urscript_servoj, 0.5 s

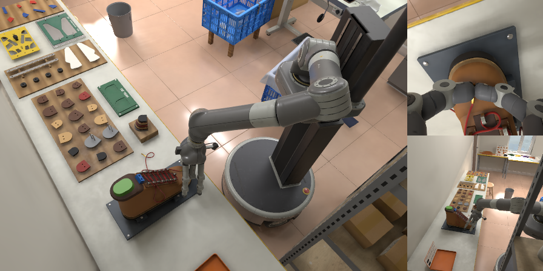R joints -68 66 -62 107 -78 -59 66, 605 226 75, 22 10 -97, -8 99 8, 0, tips 0 -12 158, 30 101 174, 0 8 160, -30 101 174. Torso joints 865. Base. Camera 701 771 1128, -16 -55 -82, -98 21 5
servoj([-1.1895, 1.1492, -1.0821, 1.8689, -1.3664, -1.0289, 1.1452])
rq_move(255)
set_thumb([0.000, -0.012, 0.158])
set_index([0.030, 0.101, 0.174])
set_middle([0.000, 0.008, 0.160])
set_ring([-0.030, 0.101, 0.174])
set_torso([0.865])
set_base([0.000, 0.000, 0.0000])

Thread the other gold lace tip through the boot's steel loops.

servoj([-1.1933, 1.1508, -1.0783, 1.8755, -1.3615, -1.0237, 1.1388])
set_thumb([0.000, -0.010, 0.157])
set_middle([0.000, 0.006, 0.160])
set_ring([-0.030, 0.101, 0.173])
set_base([0.000, 0.000, 0.0001])
